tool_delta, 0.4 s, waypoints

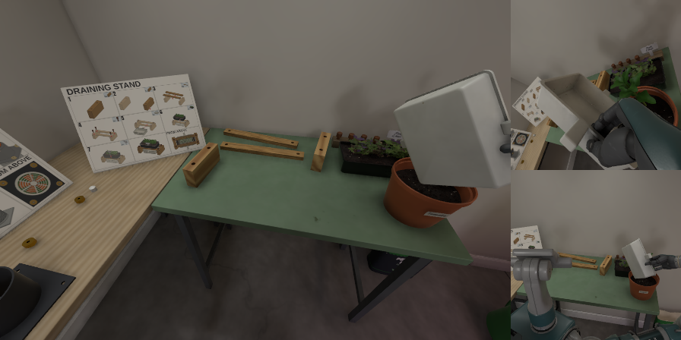R 426 190 283, -96 28 -5, 5 35 93, 0, tips 16 41 124, 22 54 126, 5 51 123, -12 48 121, -27 49 109. Base. Head 31 40. Camera 480, 0 65 76, 100 0 0

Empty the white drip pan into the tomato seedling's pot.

R498484532486475487500t500532483i497476488m500492495r500497499l500500500 B500500500
